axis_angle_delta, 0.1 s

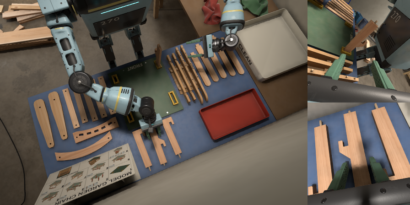R 666 -41 22, 57 -3 -82, -4 -100 0, 49. L 334 291 165, -36 -87 -35, -87 17 46, 60. Base. Camera 782 -126 1112, -25 13 -96, 38 93 3

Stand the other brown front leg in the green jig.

right position: 0.0 0.0 -0.6
left position: 0.0 0.0 0.0
